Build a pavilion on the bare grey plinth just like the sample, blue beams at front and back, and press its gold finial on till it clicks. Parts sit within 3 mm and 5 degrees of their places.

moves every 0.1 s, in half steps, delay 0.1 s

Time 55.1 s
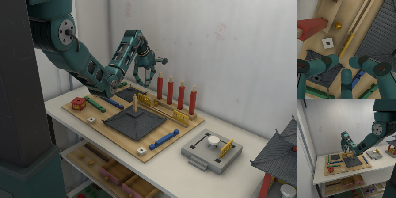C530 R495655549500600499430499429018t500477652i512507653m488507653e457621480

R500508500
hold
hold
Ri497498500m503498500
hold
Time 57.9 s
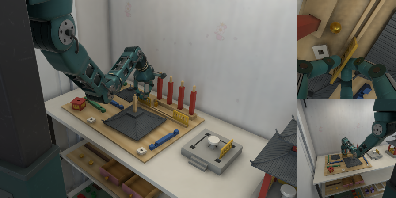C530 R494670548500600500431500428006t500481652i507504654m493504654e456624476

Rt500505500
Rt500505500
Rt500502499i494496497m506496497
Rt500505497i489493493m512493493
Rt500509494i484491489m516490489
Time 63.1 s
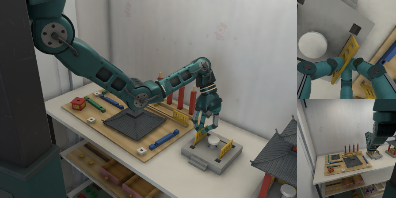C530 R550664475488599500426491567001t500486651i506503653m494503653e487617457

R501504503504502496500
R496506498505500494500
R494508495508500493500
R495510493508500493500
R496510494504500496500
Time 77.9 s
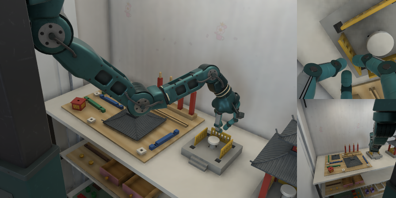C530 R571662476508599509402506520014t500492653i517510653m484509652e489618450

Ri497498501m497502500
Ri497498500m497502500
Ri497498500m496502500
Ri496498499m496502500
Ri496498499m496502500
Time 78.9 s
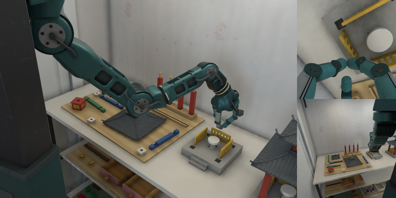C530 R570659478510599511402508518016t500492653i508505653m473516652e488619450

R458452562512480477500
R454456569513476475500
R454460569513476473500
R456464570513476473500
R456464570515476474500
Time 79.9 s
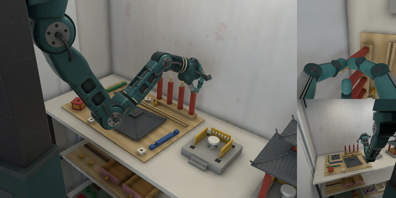C530 R548637513542580543415552488020t500492653i508505653m468518652e464633451

R491524513504494493500
R498520504
hold
hold
R514516512
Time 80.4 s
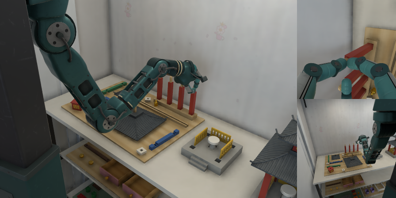C530 R546640516544577547418556485020t500492653i508505653m468518652e460635450

R527530522502502501500
R525536521
R517536515
R508540506500500500500
R499542502
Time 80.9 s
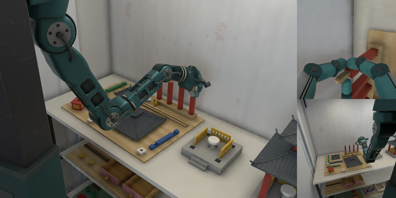C530 R552650521544577547418555486020t500492653i508505653m468518652e462634451

R495530502
R496512504
hold
R497500501
hold
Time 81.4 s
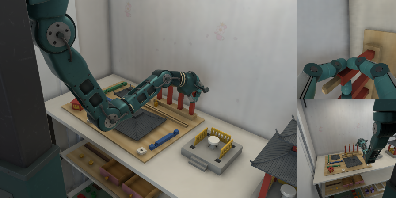C530 R551654521544577547418555486020t500492653i508505653m468518652e461634451

R500500500
Rt500503500i497498500m502499500
Rt500504500i495497500m504498500
hold
Rm504498500
Rm504498500
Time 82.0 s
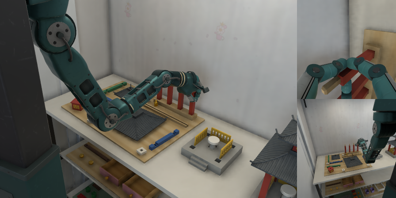C530 R551654521544577547418555486015t500493654i507504655m472516652e461634451

Rm504498500
Rm504498500
Ri495497497m501500500
Rt500510495i487492492m508495497
Rt500517490i479488485m517490492
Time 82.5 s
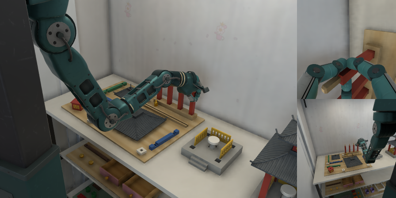C530 R551654521544577547418555487012t500493654i507504654m475514652e461634451

Rt500521486i473485479m523487488
R500498500t500521487
R500486500i474485480
R500470500t500520488
R500462500
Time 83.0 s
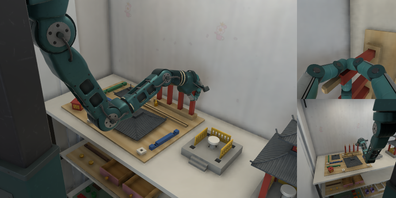C530 R551651521544577547418555487009t500495653i506503654m477513651e462634451

R496458498
R481460488500506500500
R460466478500512500500
R437474461500520500500
R420480446499526502500
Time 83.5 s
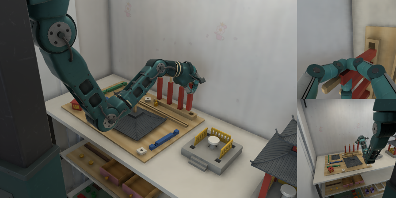C530 R543641516548576543417556494009t500494653i506503654m477513651e457636450

R415484437499530502500m520488490
R421488434500534500500
R436492432500536500500
R447494431499536502500
R460496433497536501500
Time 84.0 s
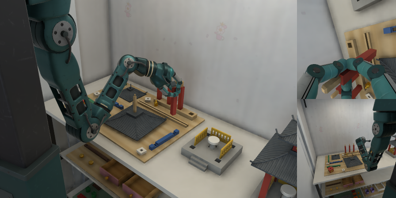C530 R524638498559576527419555519009t500495653i506503654m477513651e444640441

R472496435497538501500
R485494436499538502500
R494494436499538502500
R500494437497536501500
R504494439497536501500
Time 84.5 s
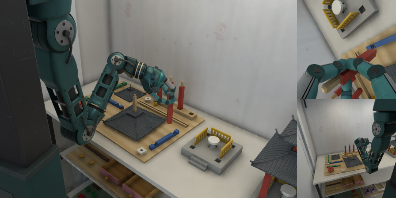C530 R520636480564577506430555545009t500495653i506503654m477513651e442641440

R508494439497538501500
R515494438497538501500
R523494440500536500500
R530494441500536500500
R540492442498536499500
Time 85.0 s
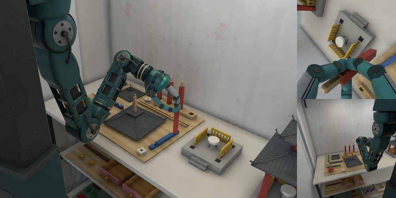C530 R525635463562577484449555566009t500494653i506503654m477513651e447640443

R553492444498536499500
R567494446499536502500
R580494448499536502500
R589494451498534499500
R593498457498530499500
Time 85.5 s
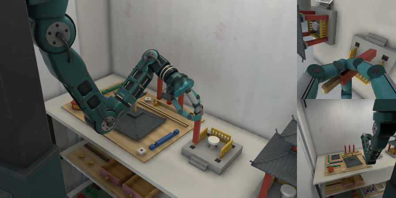C530 R541633449553577465471555578009t500494653i506503654m477513651e459636449

R587504465500524500500
R572510473501520498500
R543524486
R517540497
R502550501500500500500
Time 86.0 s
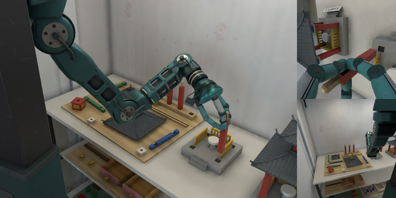C530 R559638441546577456485556582009t500494653i506503654m477513651e476628451

R499548502
R499530502
hold
hold
hold
R499502511499502502500
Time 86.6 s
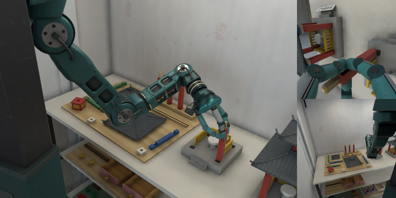C530 R559645441546577456485556582009t500494653i506503654m477513651e474629451

R500506518496504503500
R502508514497504501500
R500508504
R500504500
R498502499
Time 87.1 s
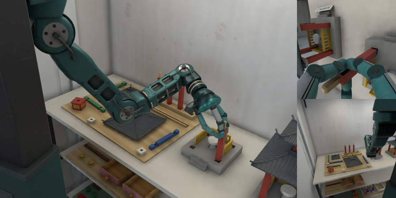C530 R559647444544577454487557581009t500494653i506503654m477513651e476627452

hold
hold
R500502500
R500504500501500503500
R500508500
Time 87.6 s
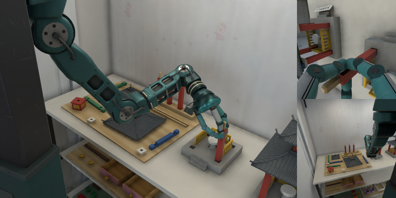C530 R559647444544577454486557581009t500494653i506503654m477513651e476627452

R500508500500500500500
R500506500
hold
hold
R500496500
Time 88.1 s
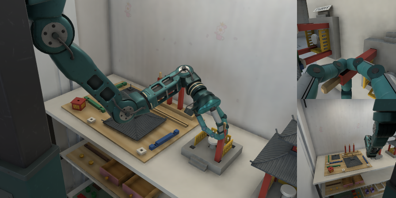C530 R559648444544577454486556581009t500494653i506503654m477513651e476627452

R500486500
hold
R500494500
hold
hold
hold
